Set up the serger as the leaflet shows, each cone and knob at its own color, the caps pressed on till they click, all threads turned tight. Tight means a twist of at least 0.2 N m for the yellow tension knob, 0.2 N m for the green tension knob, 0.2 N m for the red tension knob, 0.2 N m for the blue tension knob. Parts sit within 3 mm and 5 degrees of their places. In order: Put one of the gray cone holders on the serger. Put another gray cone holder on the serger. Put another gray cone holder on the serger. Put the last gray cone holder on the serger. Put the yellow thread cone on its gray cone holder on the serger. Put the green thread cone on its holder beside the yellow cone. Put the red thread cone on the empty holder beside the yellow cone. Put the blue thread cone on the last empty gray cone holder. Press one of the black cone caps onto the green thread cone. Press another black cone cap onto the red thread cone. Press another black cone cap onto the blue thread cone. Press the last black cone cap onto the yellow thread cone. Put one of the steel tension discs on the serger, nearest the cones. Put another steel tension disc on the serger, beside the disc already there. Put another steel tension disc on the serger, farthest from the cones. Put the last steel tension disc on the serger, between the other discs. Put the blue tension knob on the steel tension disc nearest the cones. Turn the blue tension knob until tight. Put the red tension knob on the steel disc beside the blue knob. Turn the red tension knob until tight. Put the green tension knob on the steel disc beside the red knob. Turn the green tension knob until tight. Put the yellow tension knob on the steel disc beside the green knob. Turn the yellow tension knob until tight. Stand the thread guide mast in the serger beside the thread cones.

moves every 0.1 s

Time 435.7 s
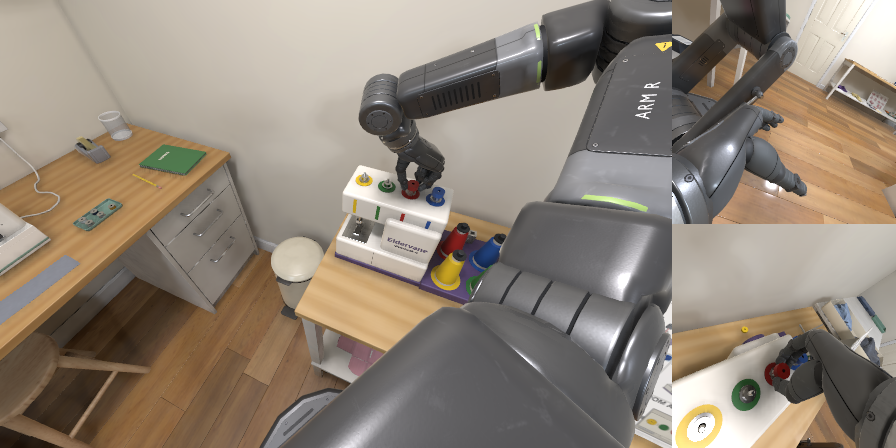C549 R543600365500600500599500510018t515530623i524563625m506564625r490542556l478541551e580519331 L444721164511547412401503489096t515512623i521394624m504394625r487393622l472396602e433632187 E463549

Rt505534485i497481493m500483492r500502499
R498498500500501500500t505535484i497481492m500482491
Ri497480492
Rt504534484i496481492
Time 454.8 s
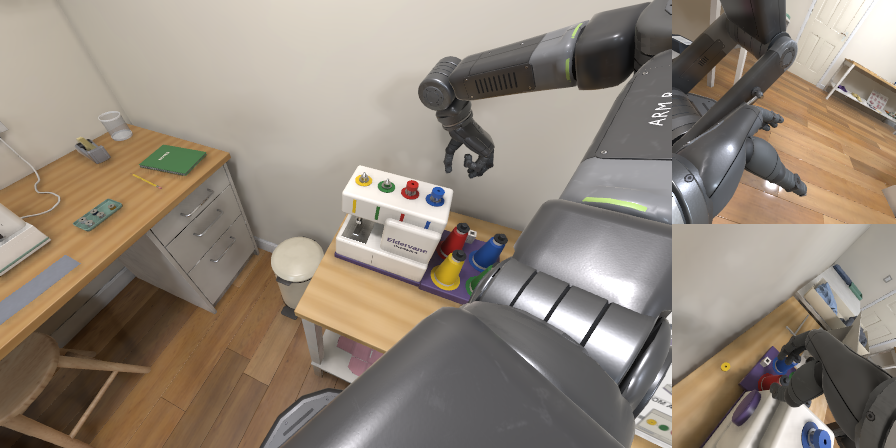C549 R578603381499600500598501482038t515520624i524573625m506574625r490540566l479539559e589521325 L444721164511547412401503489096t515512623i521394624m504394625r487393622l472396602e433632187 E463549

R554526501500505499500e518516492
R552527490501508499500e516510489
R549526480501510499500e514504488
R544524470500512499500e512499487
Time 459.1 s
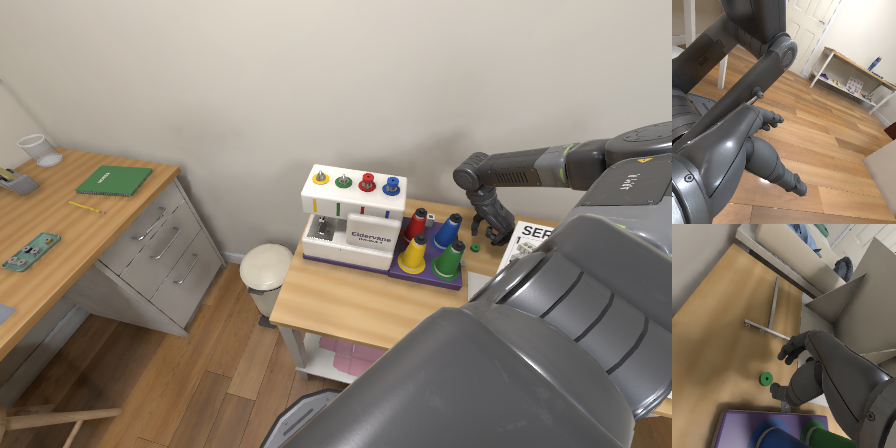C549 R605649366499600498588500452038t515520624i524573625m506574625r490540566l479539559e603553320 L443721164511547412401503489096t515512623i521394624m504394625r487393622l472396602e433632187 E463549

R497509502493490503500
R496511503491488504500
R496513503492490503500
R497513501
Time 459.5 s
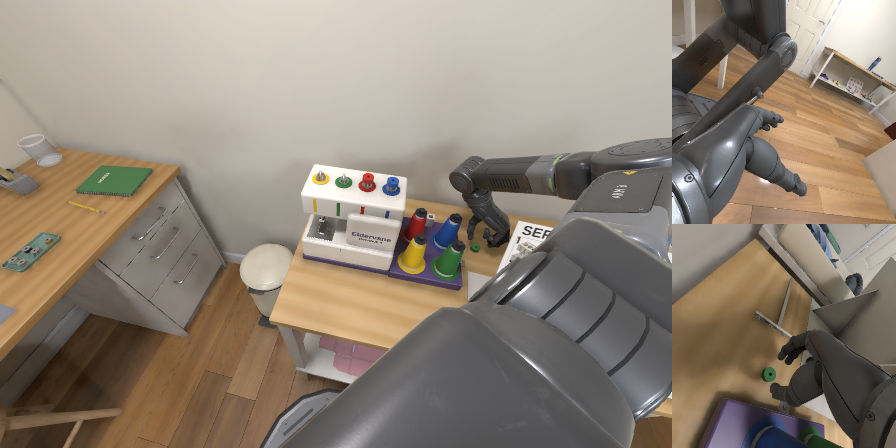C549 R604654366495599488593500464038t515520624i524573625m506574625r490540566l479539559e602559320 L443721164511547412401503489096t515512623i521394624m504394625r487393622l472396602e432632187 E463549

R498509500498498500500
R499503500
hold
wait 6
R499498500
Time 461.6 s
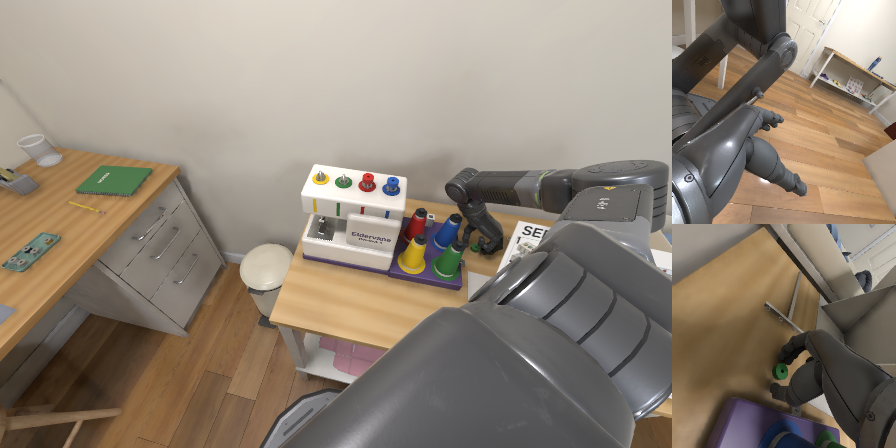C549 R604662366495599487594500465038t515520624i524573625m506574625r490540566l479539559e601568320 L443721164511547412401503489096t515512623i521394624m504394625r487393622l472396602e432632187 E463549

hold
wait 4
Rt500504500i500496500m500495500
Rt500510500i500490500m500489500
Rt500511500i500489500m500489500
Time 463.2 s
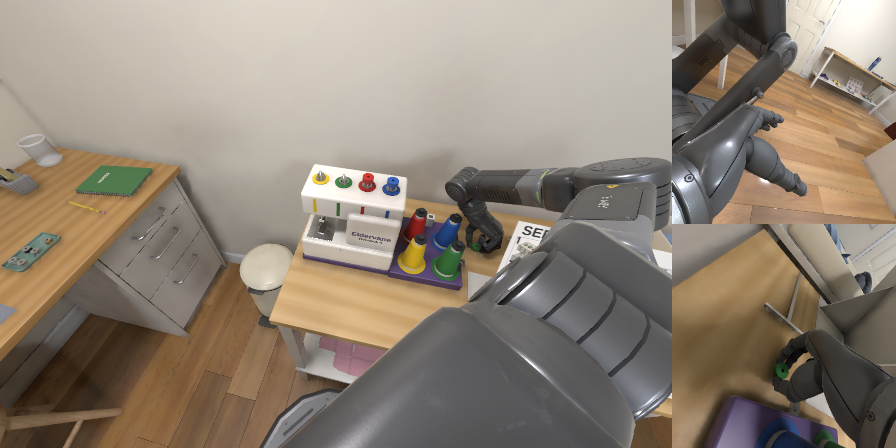C549 R604660366495599487594500466019t516531623i524565625m506565625r490540561l479540555e601566320 L443721164511547412401503489096t515512623i521394624m504394625r487393622l472396602e432632187 E463549

R494454501500488500500l500500498
R490446501500482500500
R487448500500480500500r500501498l500501498
R485451501500479500500
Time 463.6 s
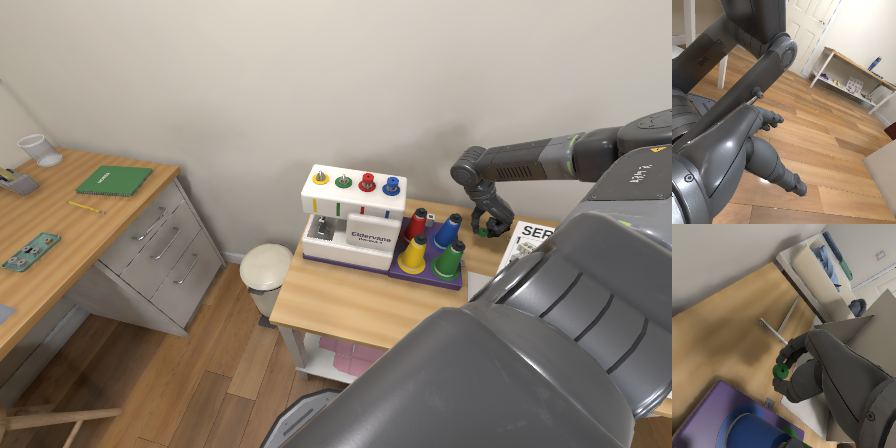C549 R601641366498599487599500487019t515530623i524565625m506565625r490540558l479540553e603545319 L443721164511547412401503489096t515512623i521394624m504394625r487393622l472396602e432632187 E463549

R483455501499480500500
R482457502499479500500r499501499l500501499
R482459501499479500500
R481460501500479500500
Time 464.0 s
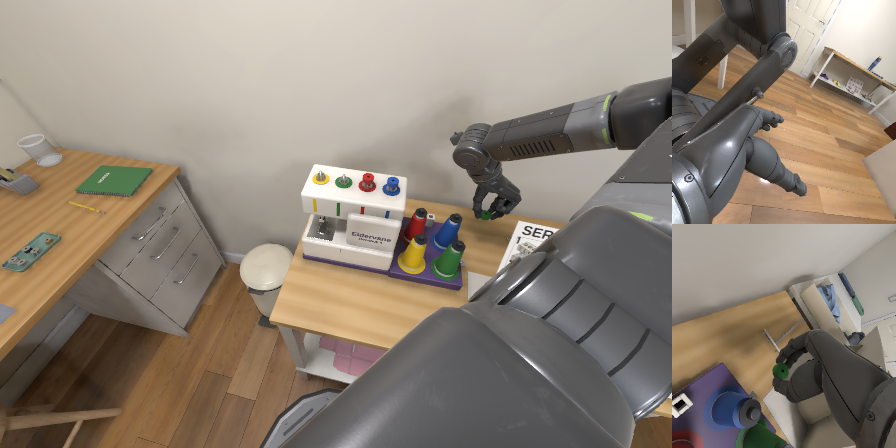C549 R595624366502599486599500515019t515530623i524565625m506565625r490542557l478542551e602529316 L443721164511547412401503489096t515512623i521394624m504394625r487393622l472396602e433632187 E463549

R480460501500480500500r500501499
R478460501500480500500
R477458502500479500500
R476456502500479500500
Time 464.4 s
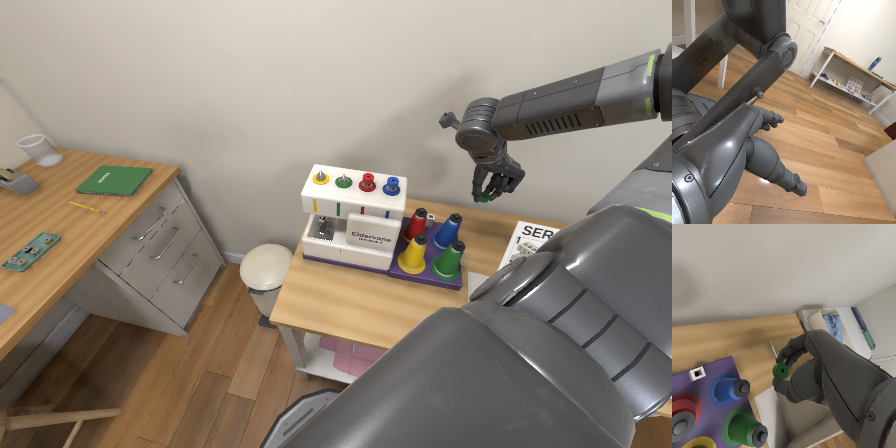C549 R588609367506599487591500542019t515530623i524565625m506565625r490542556l478542551e600517310 L443721164511547412401503489096t515512623i521394624m504394625r487393622l472396602e433632187 E463549

R474452501500480500500
R476456501500483500500
R481465501500488500500
R488479501499493500500t500517494i498491497m500490496r500501500
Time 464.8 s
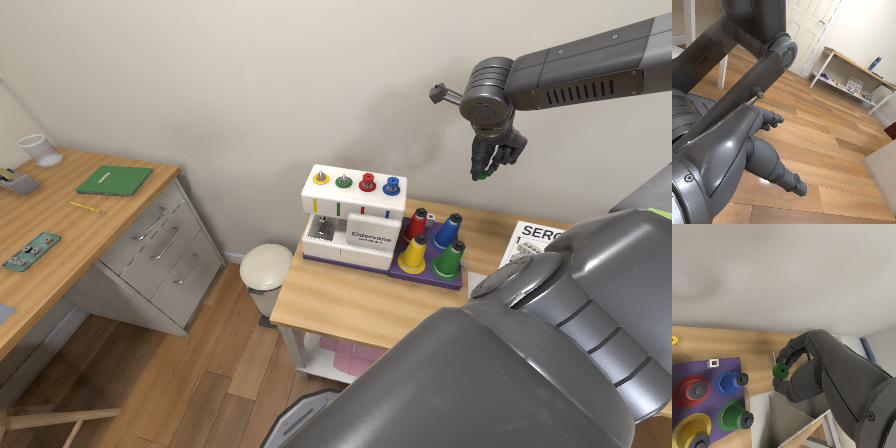C549 R579592368509599489579500562019t515530623i524565625m506565625r490542556l478542551e600508303 L443721165511547412401503489096t515512623i521394624m504394625r487393622l472396602e433632188 E463549

R494490501t500516495
hold
Ri499492498m500491497
hold
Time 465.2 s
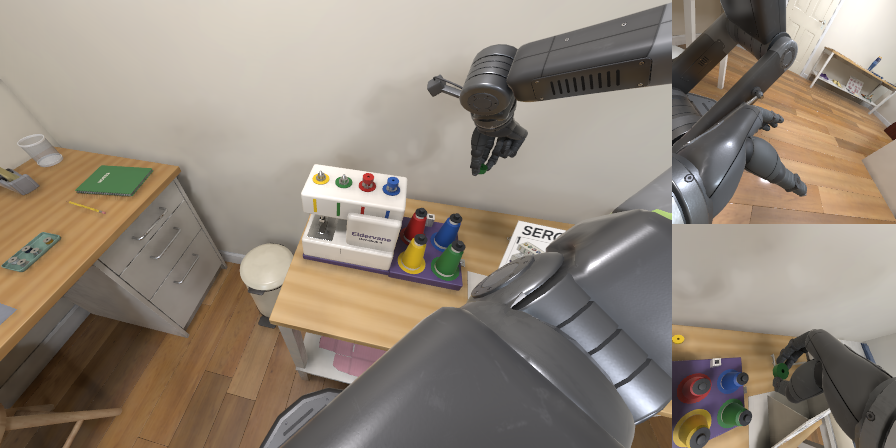C549 R578590368509599489577500564019t515530623i523564625m506564625r490543556l478542551e599508302 L443721165511547412401503489096t515512623i521394624m504394625r487393622l472396602e433632187 E463549

B500500501
B500500511
B500500529
B500500546
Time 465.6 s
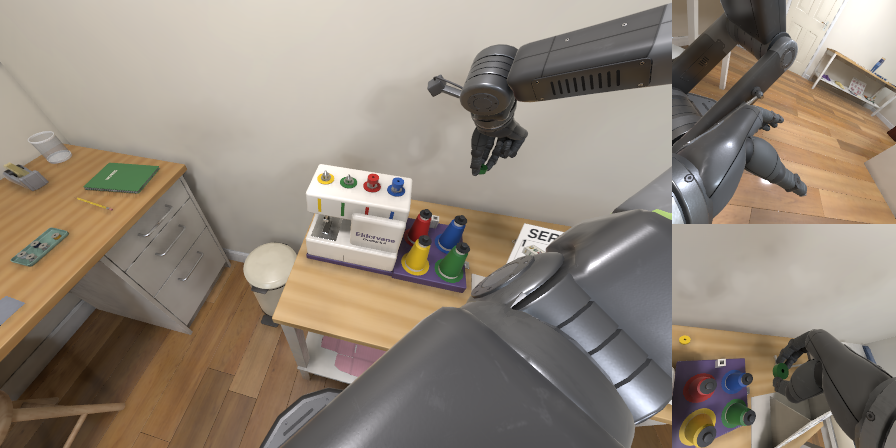C549 R578590368509599489577500564019t515530623i523564625m506565625r490543556l478542551e599508302 L443721165511547412401503489096t515512623i521394624m504394625r487393622l472396602e433632188 E463549

B500500554
B500500551
B500500538
B500500518
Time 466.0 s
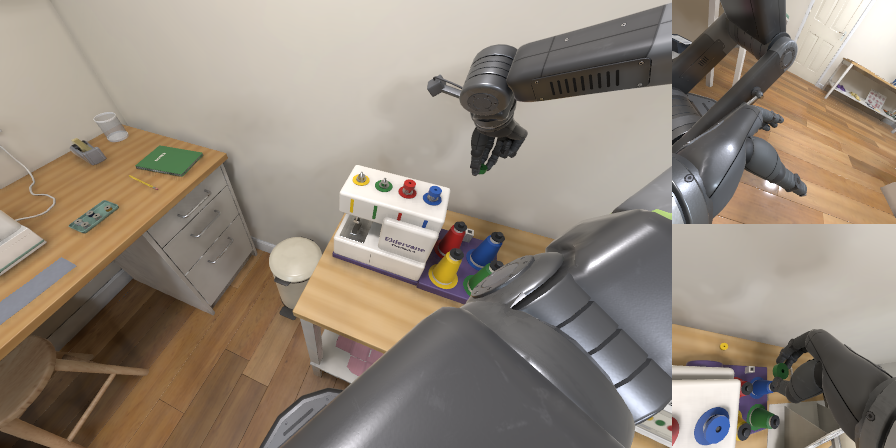C549 R578590367509599489577500564019t515530623i523564625m506565625r490543556l478542551e600508301 L443721164511547412401503489096t515512623i521394624m504394625r487393622l472396602e433632187 E463549

hold
hold
hold
hold
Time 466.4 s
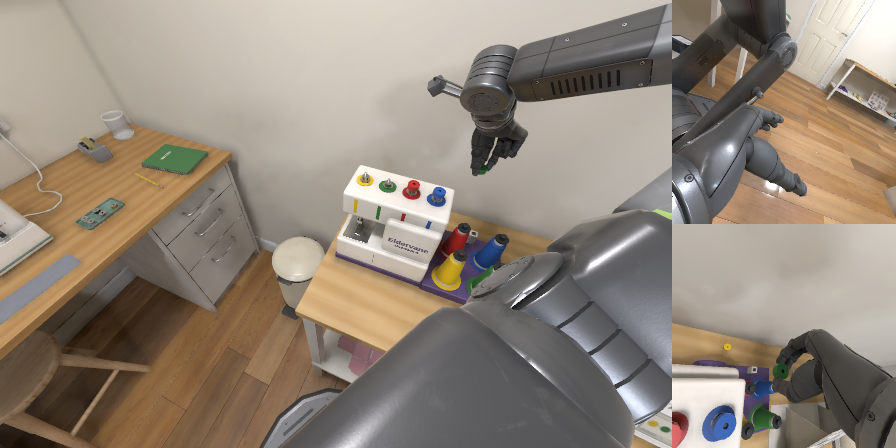C549 R578590368509599489577500564019t515530623i523564625m506565625r490543556l478542551e599508302 L443721165511547412401503489096t515512623i521394624m504394625r487393622l472396602e433632187 E463549

hold
R497493500500496500500
R495486500500492500500
R490479500500487500500
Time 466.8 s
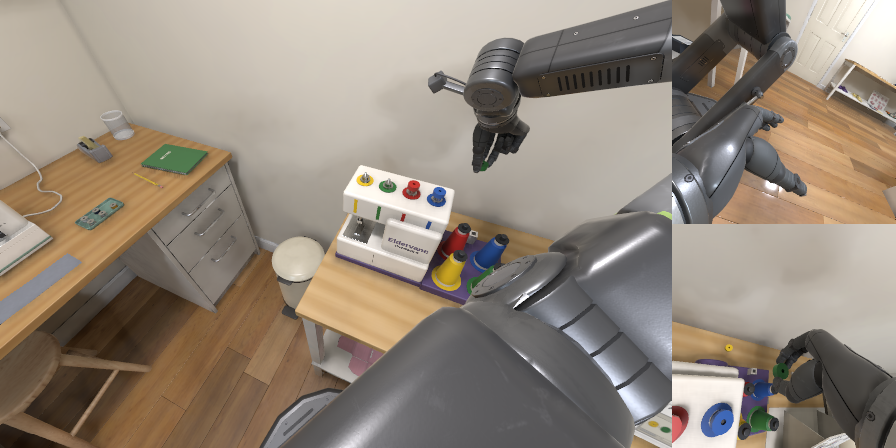C549 R577587367510599489572500569019t515530623i523564625m506565625r490543556l478542551e600507300 L443721164511547412401503489096t515512623i521394624m504394625r487393622l472396602e433632187 E463549

R484477500500482500500
R479480501500480500500
R477485501500479500500
R476490501500479500500
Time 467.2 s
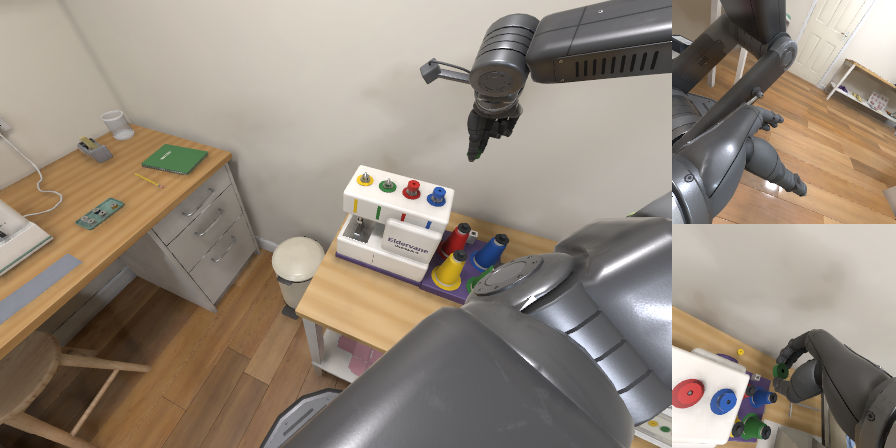C549 R570580368512599492551500586019t515530623i523564625m506565625r490543556l478542551e601505295 L443721165511547412401503489096t515512623i521394624m504394625r487393622l472396602e433632187 E463549

R476492501500479500500
R476494501500479500500
R476495501500479500500
R477497501500479500500
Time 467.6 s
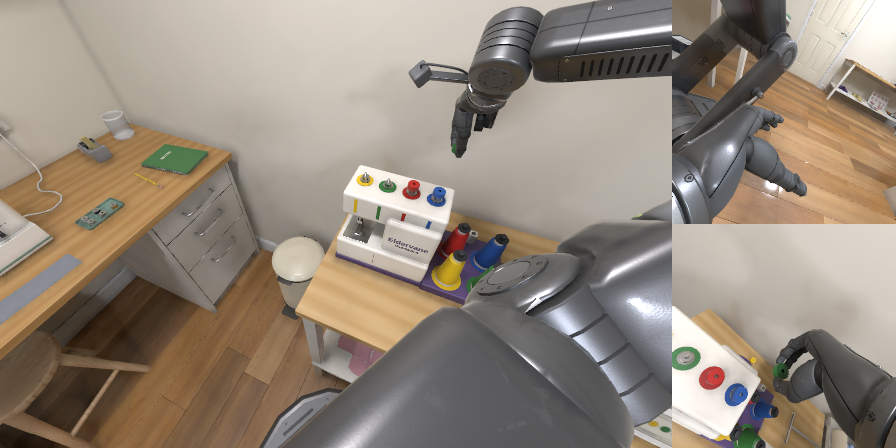C549 R561578368514599496525500597019t515530623i523564625m506565625r490543556l478542551e603507294 L443721165511547412401503489096t515512623i521394624m504394625r487393622l472396602e433632187 E463549

R478498501500479500500
R478499501500479500500
R477499501500479501500
R478500501500479501500
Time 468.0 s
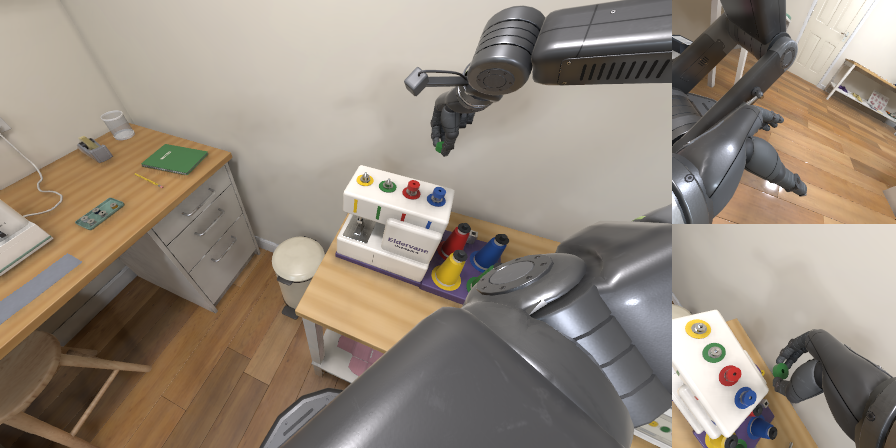C549 R553578369514599500496500600019t515530623i523564625m506565625r490543556l478542551e605510294 L443721165511547412401503489096t515512623i521394624m504394625r487393622l472396602e433632187 E463549

R478500501500479500500
R478501501500480500500e503506503
R478502501500479500500
R478504501500479500500
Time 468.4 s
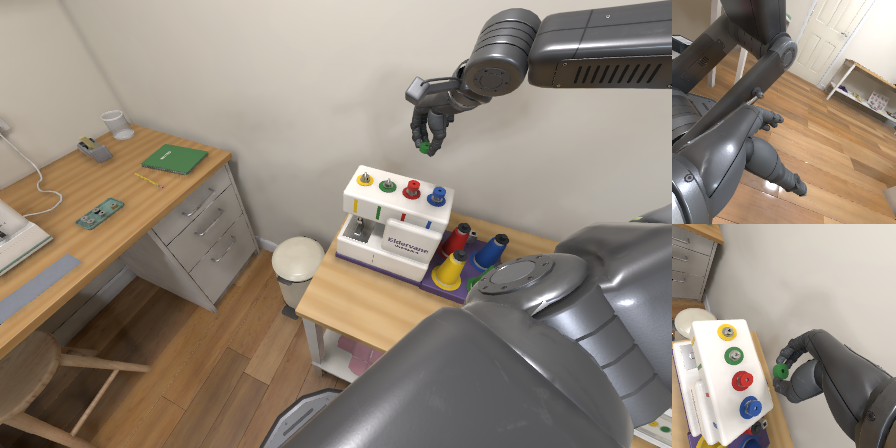C549 R545579369514599504468500595019t515530623i523564625m506565625r490543556l478542551e606513296 L443721165511547412401503489096t515512623i521394624m504394625r487393622l472396602e433632187 E463549

R477505501500479500500
R477506501500479501500
R478509501500479501500
R479512501500480500500
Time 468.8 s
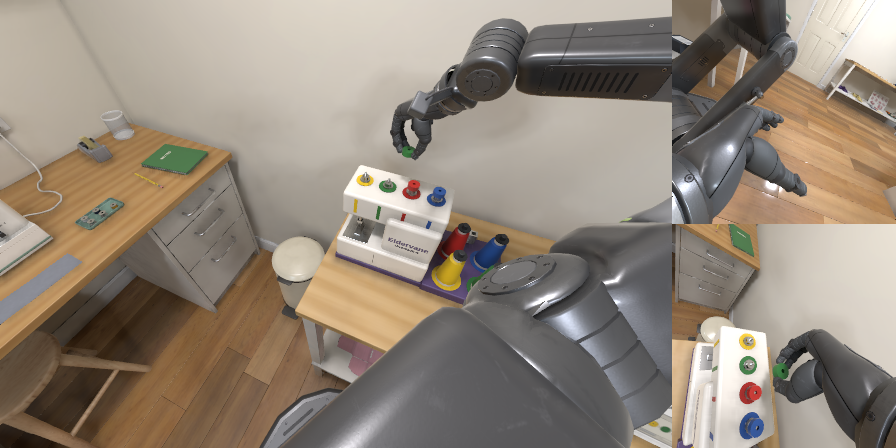C549 R537582370511599508443500582019t515530623i523564625m506565625r490543556l478542551e607519300 L443721165511547412401503489096t515512623i521394624m504394625r487393622l472396602e433632187 E463549

R481516501500480500500
R483522500500479500500
R487525500500480500500
R492524500500484500500
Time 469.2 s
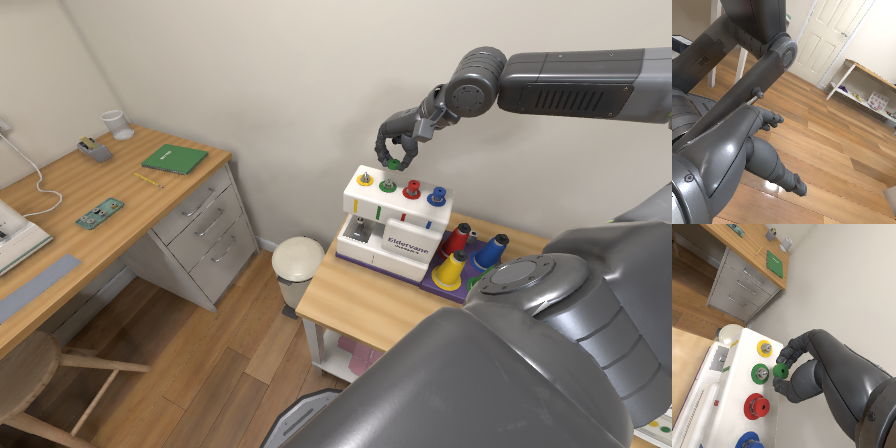C549 R531590370509599511423500563019t515530623i523564625m506565625r490543556l478542551e608526305 L443721165511547412401503489096t515512623i521394624m504394625r487393622l472396602e433632187 E463549

R496519501500490500500
R498511500
R498504500
hold
hold
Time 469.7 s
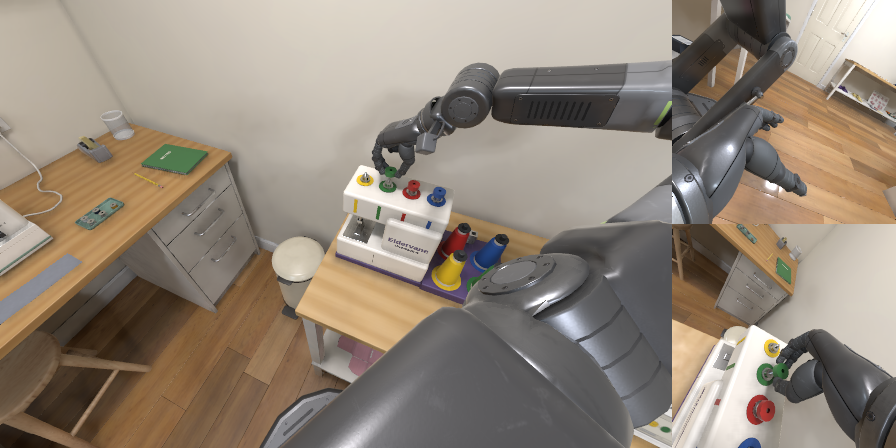C549 R531595370508599511419500559019t515530623i523564625m506565625r490543556l478542551e608528307 L443721164511547412401503489096t515512623i521394624m504394625r487393622l472396602e433632187 E463549

hold
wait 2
R499502500500500501500
R499504499500500503500
hold
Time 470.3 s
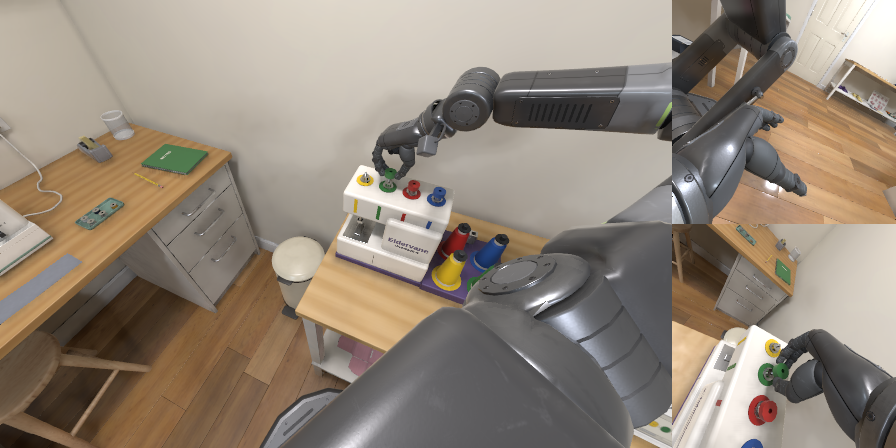C549 R531596370506599511419498559019t515530623i523564625m506565625r490543556l478542551e608528307 L443721165511547412401503489096t515512623i521394624m504394625r487393622l472396602e433632187 E463549

hold
hold
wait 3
Rt502516495
hold
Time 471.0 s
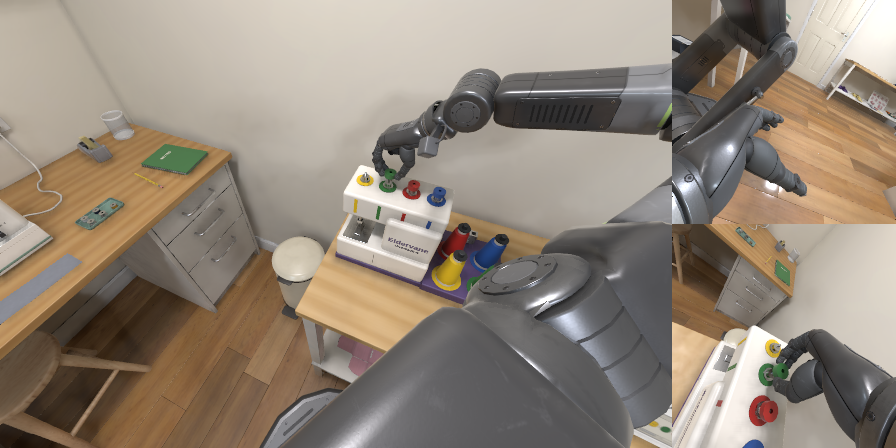C549 R531596370506599511419498559019t515530623i523565625m506565625r490543556l478542551e608528306 L443721165511547412401503489096t515512623i521394624m504394625r487393622l472396602e433632187 E463549

hold
hold
hold
R498500500
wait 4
R498500500
R498502500
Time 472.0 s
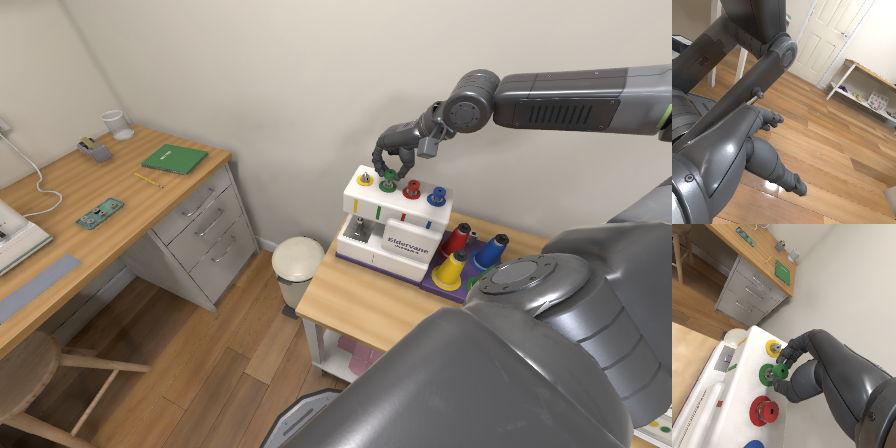C549 R531596369506599511419498559019t515530624i523565625m506564625r490543556l478542551e608528306 L443721165511547412401503489096t515512623i521394624m504394625r487393622l472396602e433632187 E463549

R498505500
R499507501
R499507501
R498505500
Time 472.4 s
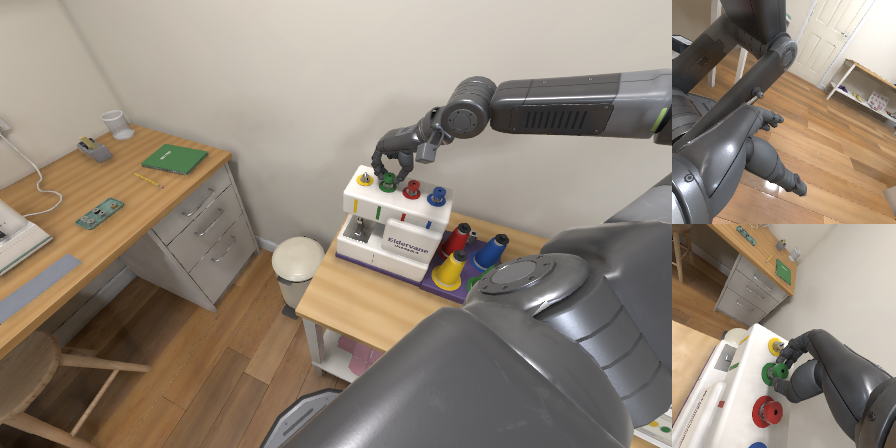C549 R531599370506599511419498559019t515530624i523564625m506564625r490543556l478542551e608529307 L443721165511547412401503489096t515512623i521394624m504394625r487393622l472396602e433632187 E463549

hold
Rt500517495i499491497m500491496
Rt501520493i499490496m500489495
Rt501523492i499489496m500488495
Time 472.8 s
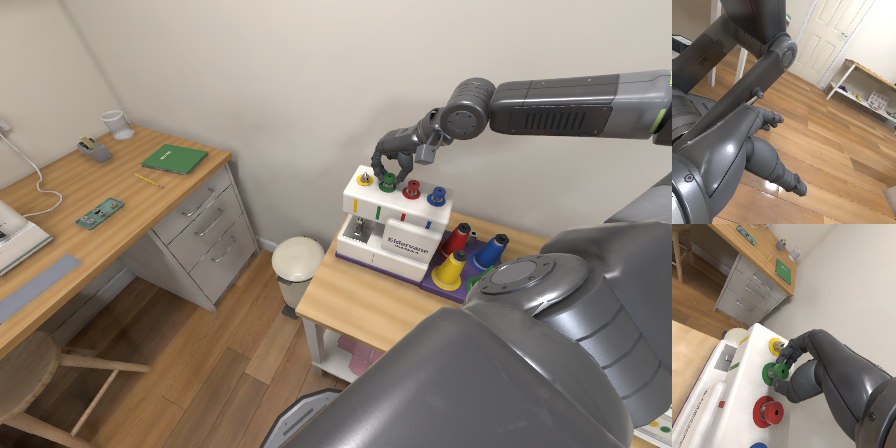C549 R531599370506599511419498559019t515530624i523564624m506564625r490543556l478542551e608529307 L443721165511547412401503489096t515512623i521394624m504394625r487393622l472396602e433632187 E463549

R498500500500499500500t501512497i499495499m500494498
R498500500500498500500t501500500i500501500m499500500
R499500500500497500500t501499500i500502500m500501500
R499500500500497500500t500499500i500502500m500502500
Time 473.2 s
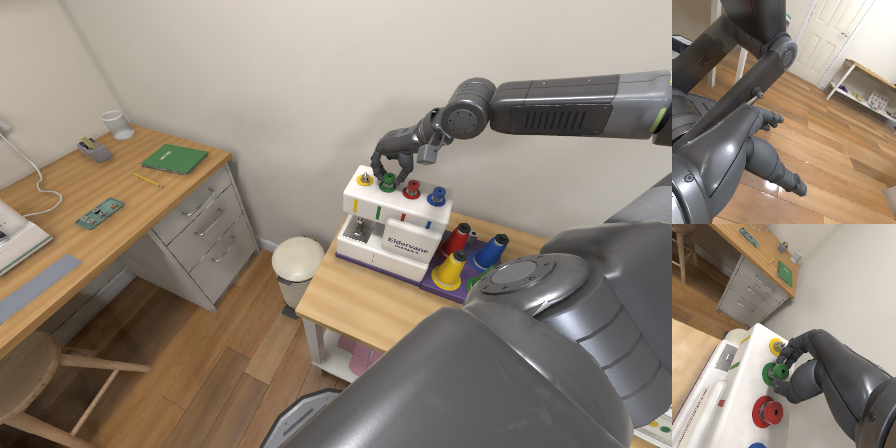C549 R531599370505599511418498557023t515528624i524566625m506566625r490543556l478542551e608529307 L443721165511547412401503489096t515512623i521394624m504394625r487393622l472396602e433632187 E463549

R499500501497498501500t500498500i500502500m500502500
R500500503491499504500t500497500i500503500m500503500
R501500503489492504500
R500500502492477502500t500498500m500503500r500499502l500499501e502530510
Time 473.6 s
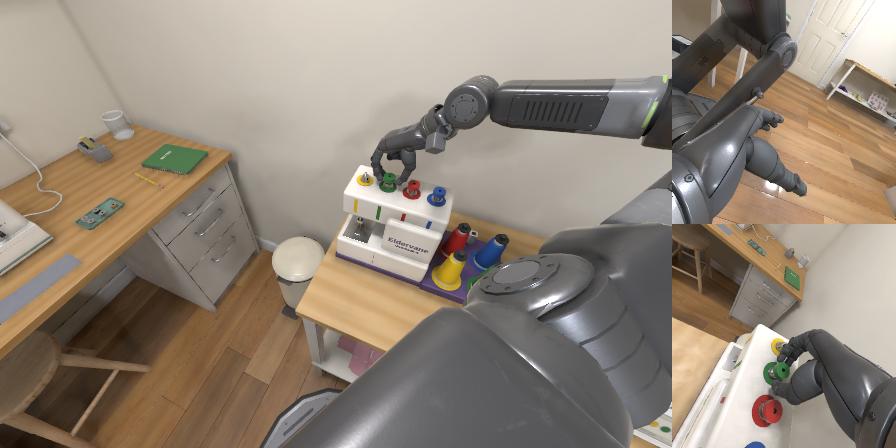C549 R531599370501600501413500550028t515525624i524569625m506569625r490543556l478542551e608532308 L443721165511547412401503489096t515512623i521394624m504394625r487393622l472396602e433632187 E463549

R499499501497463501500t500498500i500501500r500500504l500499503
R498499501499454500500r500499505l500499503
R498499501500450500500i500501500r500499503l501498506
R497499501500448500500r500497504
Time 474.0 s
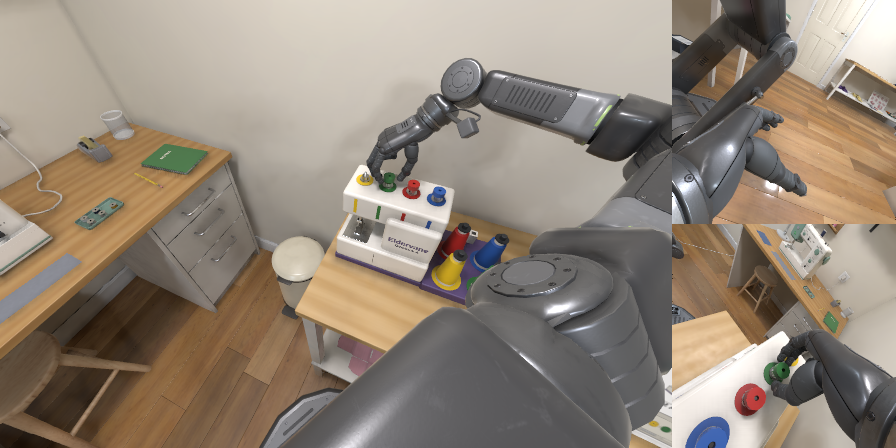C549 R531599370500600500400500491031t515524624i524570625m506570625r490542561l478539556e606547316 L443721164511547412401502489096t515512623i521394624m504394625r487393622l472396602e433632187 E463549

R498499501500447500500l500500503
R498500501500447499500r500499503l500500502
R499500501500451499500r500500502e460533533
R499500501500467499500
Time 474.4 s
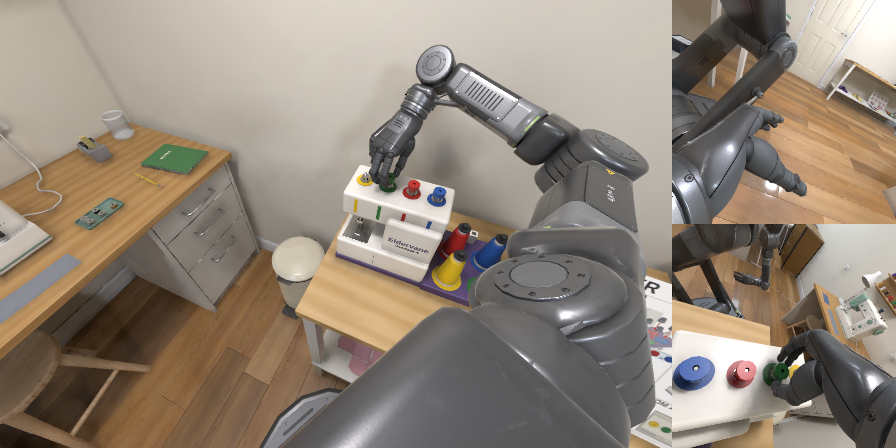C549 R531599370499600499428499431031t515524624i524570625m506570625r490540565l478539559e593563330 L443721164511547412401503488096t515512623i521394624m504394625r487393622l472396602e433632187 E463549

R499499501r500500501
hold
hold
hold
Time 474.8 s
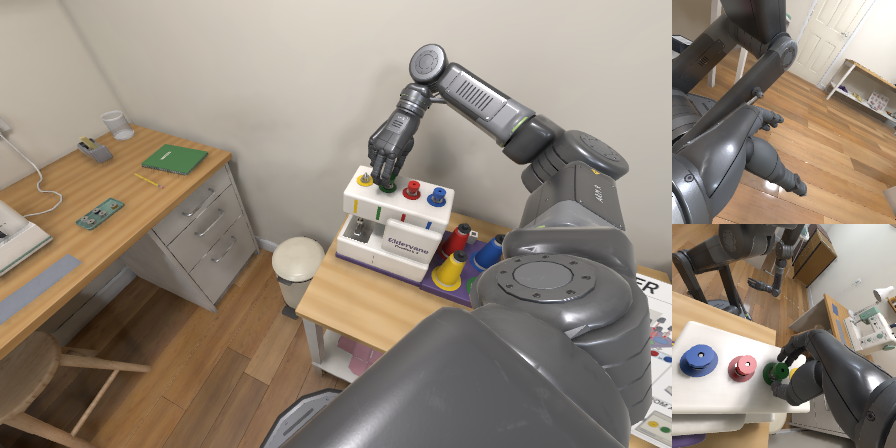C549 R531600370500600500432500426031t515524624i524570625m506570625r490540565l478539559e589565332 L444721165511547412401503489096t515512623i521394624m504394625r487393622l472396602e433632188 E463549

hold
R498499500500501500500t500503500i500497500m500495500
R499499499500502500500i500491500
R499500499500503500500t500503501i500492501m500495500
R499500500500503500500t500503500i500497500m500495500
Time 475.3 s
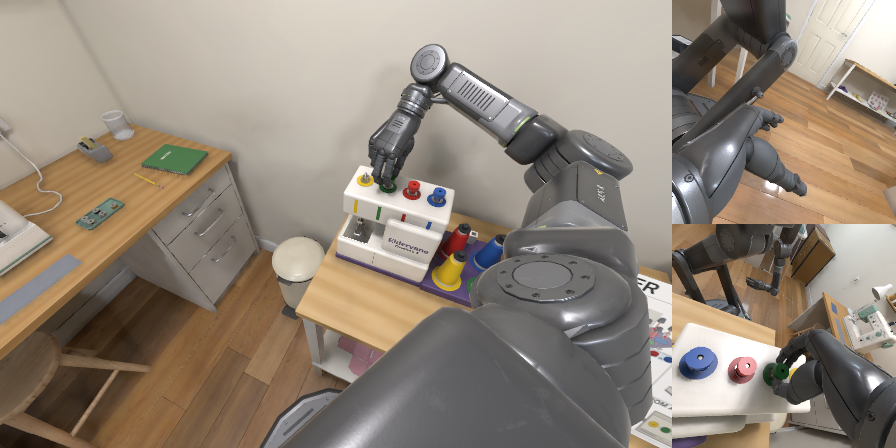C549 R531599370500600500431499428024t515526624i524564626m506566625r490540565l478539559e590565332 L444721164511547412401503489096t515512623i521394624m504394625r487393622l472396602e433632188 E463549

R499500500500503500500t500504500i500503500
R499500501500506499500t501507499i499495499m500497499
R499500500500523499500t503522493i498486496m500490495r500501498l501500498
R499500500501541499500t503525491i498484495m500488494r500500497
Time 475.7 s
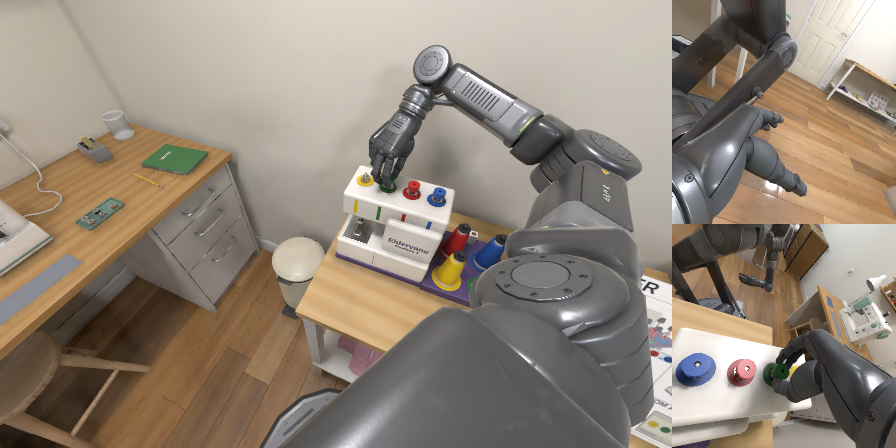C549 R531600370500600499422500437020t515529624i524564626m506563625r490540565l479539559e593563329 L444721164511547412401503489096t515512623i521394624m504394625r487393622l472396602e433632187 E463549

R499499499501552500500t503527489i498484494m500488494r500500497l501501497
R499499500501555500500t504530488i497483494m499486494r500500497
R499499500500556501500t505533485i496482493m499484492r500500497l501500498e527452463
R499499500500555501500t506536483i496480492m499482491r500500497l500500498
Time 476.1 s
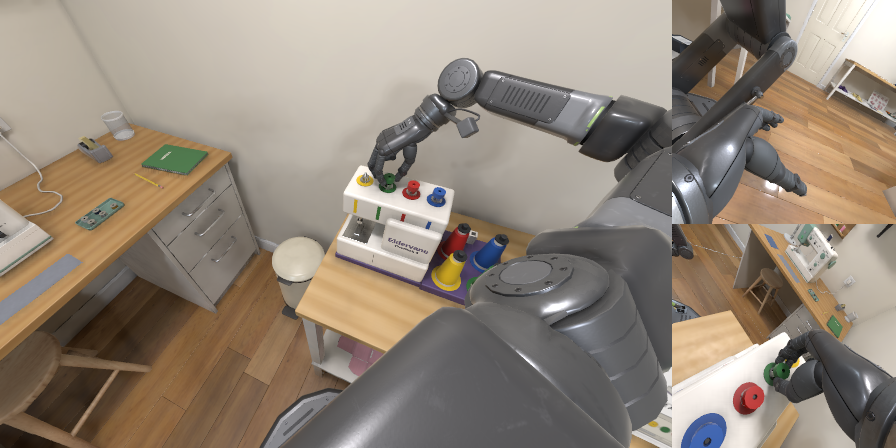C549 R531600370501600500400501504018t514530624i524563625m506564625r490540561l479540556e606546316 L443721164511547412401502489096t515512623i521394624m504394625r487393622l472396602e433632188 E463549

R499499500501549501500r500500497l500500498
R499499500501542500500t506534485m500483492l500500498e502461482
R498499500500538500500t506531486i496482493m500484492r500501498l500501498
R498499500500536500500t505528488i496483494m500485493l500501498e495473494
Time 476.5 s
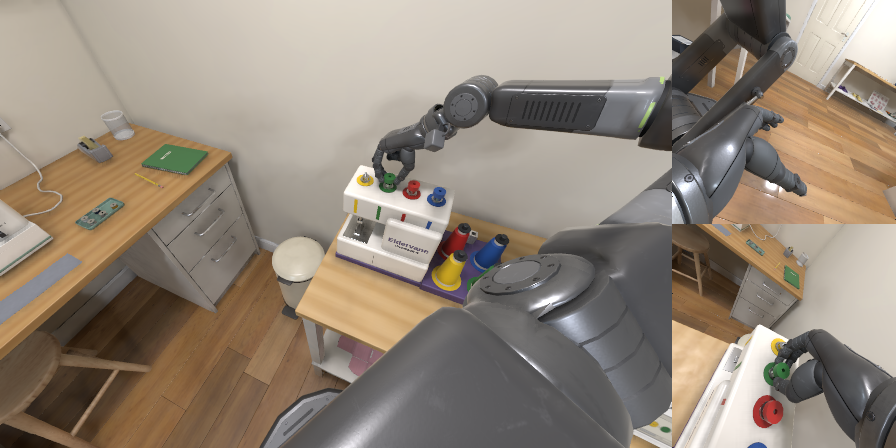C549 R531600370500600500420501560018t514531624i526562625m506564625r490540558l479540553e608531309 L444721165511547412401503489096t515512623i521394624m504394625r487393622l472396602e433632187 E463549

R498499499500535500500t505526490i496485495m499486494r500501498e499493498
R498500499500535500500t505523491i496486495m499488495r499501499l500501499e504517503
R498500499500541500500t505522492i496487495l500501499e502533512
R498499500500548499500t505521492r499502499
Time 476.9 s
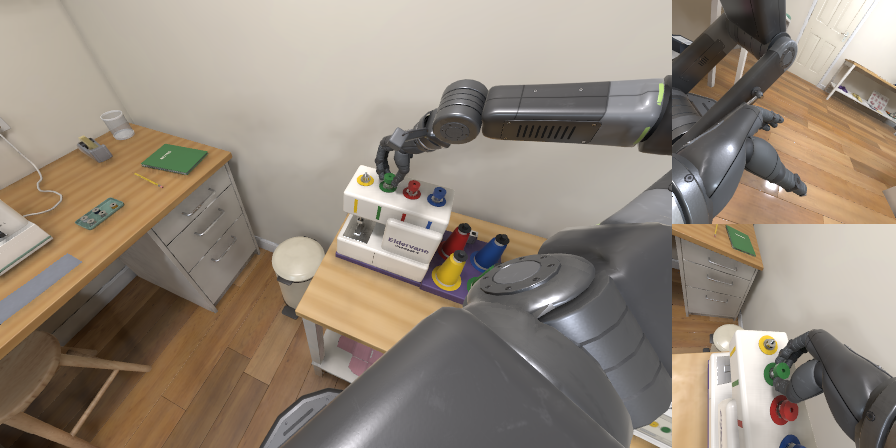C549 R531600370500600499458501591018t514530624i524563625m506564625r490541557l478542551e608535309 L443721164511547412401502489096t515512623i521394624m504394625r487393622l472396602e433632187 E463549

R498499500501553499500t505523492i497485495
R498499500501554499500t505527489i497482494m499486494
R498499500501540499500t505531487i497481493m499484493
R498499499500520499500m500485493
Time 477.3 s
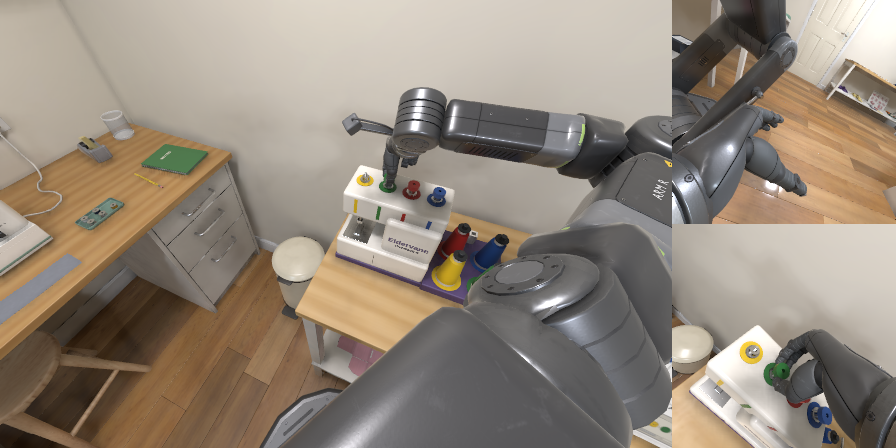C549 R531600370500600500522500598018t515530624i524563625m505563625r490543556l478542551e601556322 L443721164511547412401503489096t515512623i521394624m504394625r487393622l472396602e433632187 E463549

Rt505530487i497482493
Rt505529488m500486494
Rt504527489i497484494m500487494
Rt503518494i497489496m500491496
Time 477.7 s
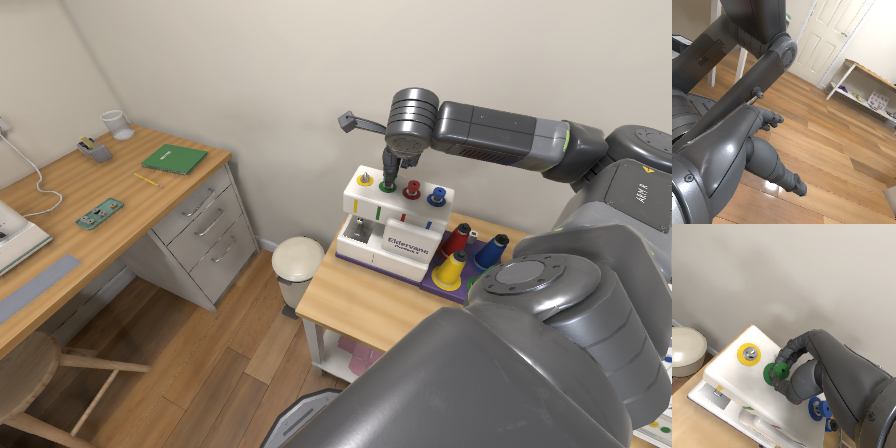C549 R531600369500600500527500596018t515530624i525563625m506563625r490543556l478542551e600558324 L443721164511547412401503489096t515512623i521394624m504394625r487393622l472396602e433632187 E463549

R498499499499499500500t501504499i499497499m500498499
R498499499499498500500t500499500i500501500m499500500
R498499499500497500500t500498500i500501500m500501500
R498499500500492500500t500498500i500501500m500501500
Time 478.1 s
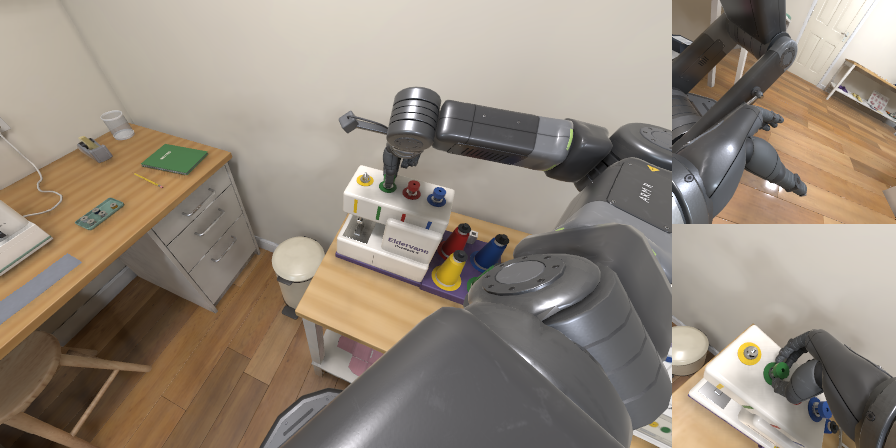C549 R531600369500600500524500597023t515528624i525566626m506566625r490543556l478542551e600557323 L443721164511547412401503489096t515512623i521394624m504394625r487393622l472396602e433632187 E463549

R499499500500475500500t500498500i500501500m500502500
R499499500499459499500t500495500i500505499m500505499r500499502l500499501e523443467
R500499499500450500500i499505500m501505500r501497503l500500503e519445463
R499499500499449501500i499503500m501503500r500498506l500499503e513454468
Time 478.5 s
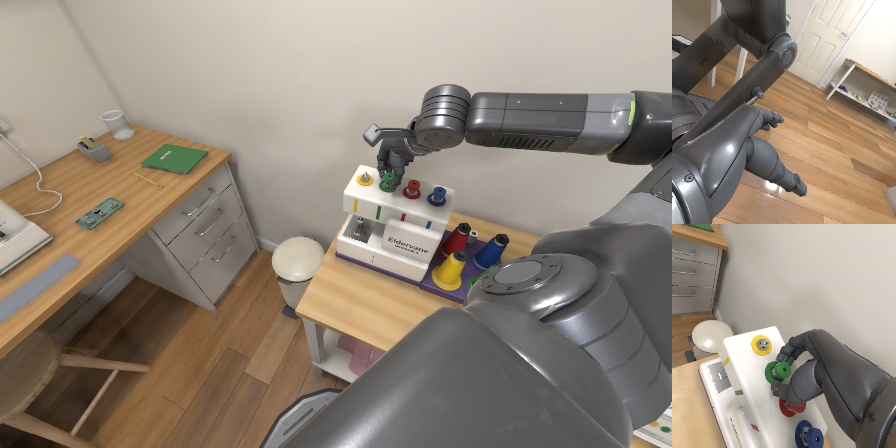C549 R531600369501600499471501596032t515524624i524570625m506571625r490541558l478541553e607540314 L443721165511547412401502489096t515512623i521394624m504394625r487393622l472396602e433632187 E463549

R500498501500454501500r500499504l501498506
R499499502501459501500t500500501m500499500
R499499503501462501500r500500502l500500503
R499499503500463501500r500500502l500500502e504515501
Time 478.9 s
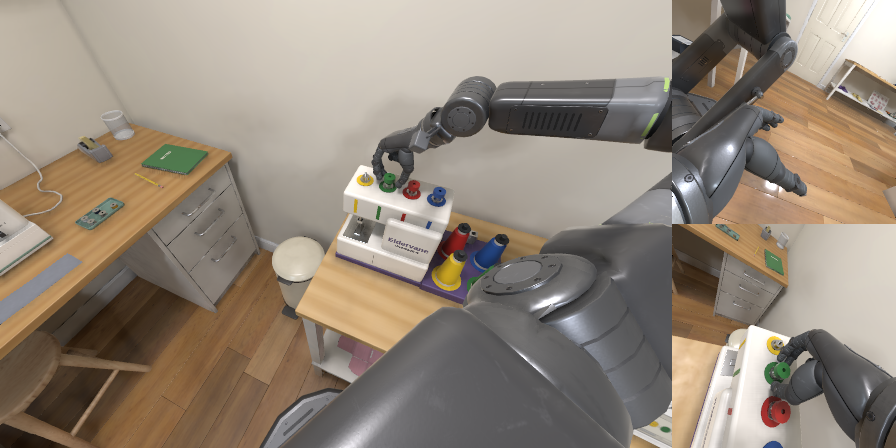C549 R531600370500600500425500566032t515523625i524570626m507570625r490540563l478540558e609532308 L443721165511547412401503489096t515512623i521394624m504394625r487393622l472396602e433632187 E463549

R499499502500463500500r500500502e503528507
R498499500500461500500r500500502
R498499500500455500500r500500502
R498499501500449500500r500500502
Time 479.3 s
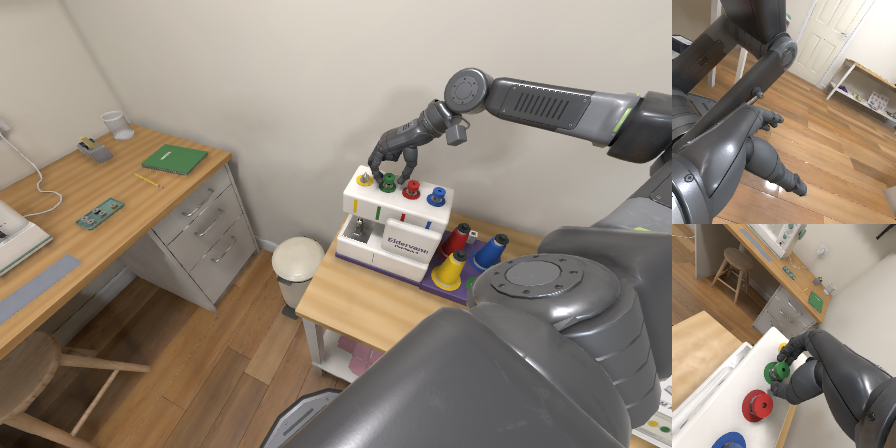C549 R531600370500600500401500516032t515523625i524570626m506570625r490540565l478539559e608543312 L443721165511547412401503489096t515512623i521394624m504394625r487393622l472396602e432632188 E463549

R498499501500446500500
R498500501500445500500
R498500501500446500500
R498500501500450499500
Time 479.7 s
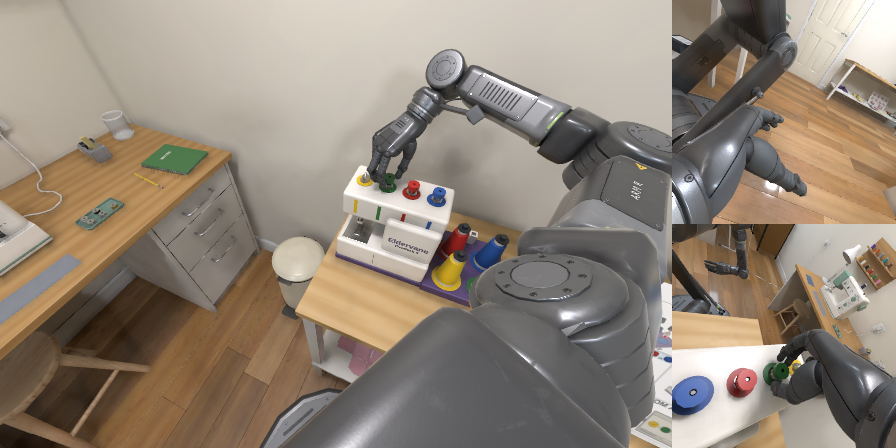C549 R531600370499600500416499446032t515523625i524570626m506570625r490540566l478539559e598558325 L443721164511547412401503489096t515512623i521394624m504394625r487393622l472396602e433632187 E463549

R499499500500467499500
R499499500
hold
hold
